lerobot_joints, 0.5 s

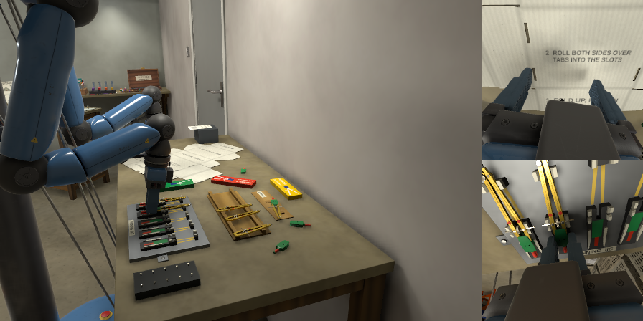R joints -7 -29 133 5 -114 24, 210 -182 35, -19 5 -98, -25 -97 0, 19. L joints 13 -2 116 0 -114 -13, 399 287 57, 0 0 -100, 0 -100 0, 94. Torso joints 686. Base. Camera -37 -1020 441, 52 80 -31, 83 -55 -2
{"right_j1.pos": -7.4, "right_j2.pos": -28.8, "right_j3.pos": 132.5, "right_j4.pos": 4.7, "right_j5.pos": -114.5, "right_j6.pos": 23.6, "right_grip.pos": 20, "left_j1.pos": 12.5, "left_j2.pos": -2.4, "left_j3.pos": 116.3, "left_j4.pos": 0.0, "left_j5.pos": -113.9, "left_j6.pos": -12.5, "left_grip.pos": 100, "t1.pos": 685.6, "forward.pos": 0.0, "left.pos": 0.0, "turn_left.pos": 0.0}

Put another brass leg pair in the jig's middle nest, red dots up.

{"right_j1.pos": -6.7, "right_j2.pos": -28.6, "right_j3.pos": 133.2, "right_j4.pos": 4.5, "right_j5.pos": -114.4, "right_j6.pos": 22.7, "right_grip.pos": 36, "left_j1.pos": 12.5, "left_j2.pos": -2.4, "left_j3.pos": 116.2, "left_j4.pos": 0.0, "left_j5.pos": -113.9, "left_j6.pos": -12.5, "left_grip.pos": 100, "t1.pos": 685.7, "forward.pos": -0.1, "left.pos": -0.2, "turn_left.pos": 0.0}
